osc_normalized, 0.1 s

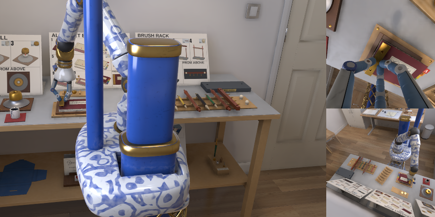R 445 255 857, 1 5 -100, -2 -100 -5, 6, tips 0 -21 146, 5 2 146, -6 2 146. Base. Camera -1033 200 1476, 88 -24 -41, -23 -97 6

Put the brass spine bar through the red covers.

[0.001, 0.000, -0.008, 0.003, -0.001, 0.007, 0.91, 0.000, 0.000, 0.000, 0.000, 0.000, 0.000, 0.000, 0.000, 0.000, 0.000, 0.000, 0.000]
